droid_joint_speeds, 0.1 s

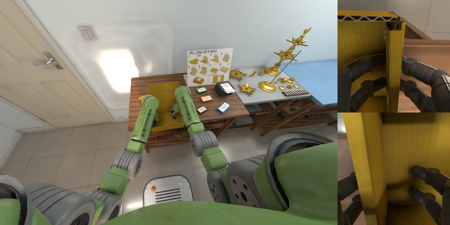R joints -5 3 55 40 39 -116 -48, 569 -152 798, 5 1 -100, -4 100 1, 47, tips 18 -32 147, 18 31 146, -18 32 146, -18 -32 147. L joints -21 0 47 57 33 -123 -26, 536 64 808, 13 12 -98, -4 99 12, 6, tips 18 5 144, 18 -17 144, -18 -16 143, -18 5 144. Torso joints 687. Base. Head -8 55. Camera 102 -9 1523, 57 -8 -82, -14 -99 0

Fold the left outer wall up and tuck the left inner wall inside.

[0.00, 0.00, 0.00, 0.00, 0.00, 0.00, 0.00, 0.52, 0.000, 0.000, 0.000, 0.000, 0.015, 0.003, 0.000, 0.000, 0.000, 0.000, 0.000, 0.000, 0.00, 0.00, 0.00, 0.00, 0.00, 0.00, 0.00, 1.00, 0.000, 0.000, 0.000, 0.000, 0.000, 0.000, 0.000, 0.000, 0.000, 0.000, 0.012, 0.002, 0.000, 0.000, 0.000, 0.00, 0.00, 0.00]
